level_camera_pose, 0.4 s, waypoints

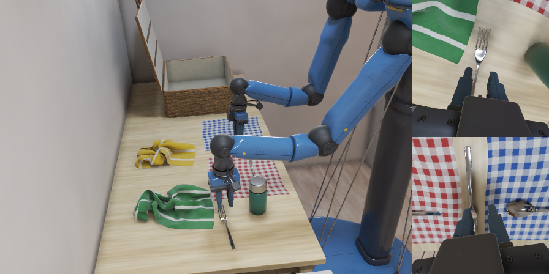R 89 848 1412, -3 100 -1, -23 0 97, 26. L 12 839 965, 0 100 1, 98 0 19, 26. Base. Camera 926, -3 52 86, 100 6 0
R522712603497600499477500597026 L503710491500600501598500519026 B500500500

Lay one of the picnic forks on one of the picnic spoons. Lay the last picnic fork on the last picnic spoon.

R522718599500600500490500600026 L504718484500600500598500519026
